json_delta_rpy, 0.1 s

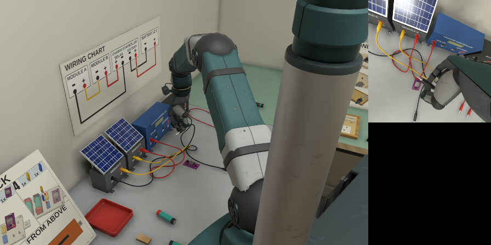R 551 -280 135, -63 10 -77, 77 -9 -63, 0, tips 19 34 107, 19 53 108, 7 45 63. Base. Camera -156 405 811, 60 -58 -54, -70 -72 0

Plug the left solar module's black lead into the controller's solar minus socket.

{"arm": {"position": {"x": 11.0, "y": -3.9, "z": -5.0}, "rotation": {"roll": -0.6, "pitch": -2.5, "yaw": -8.1}}}
